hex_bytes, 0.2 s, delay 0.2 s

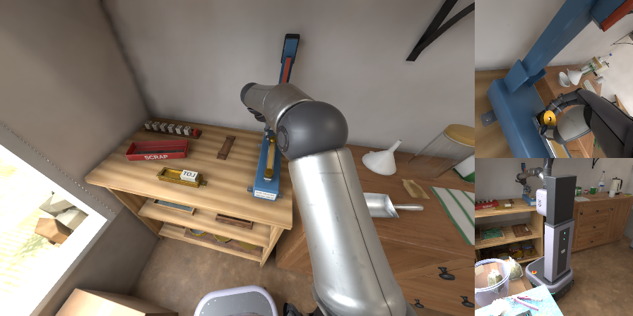R 139 384 480, 0 100 1, 100 0 6, 24, tips 13 20 104, 21 55 106, 6 57 105, -9 36 47. Base. Head -7 46. Camera 1282, 0 72 70, 100 0 0

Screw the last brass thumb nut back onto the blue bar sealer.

8008038028027FF2F79337F37ED7FF80183C8008058097FF8007F3834800800800800800
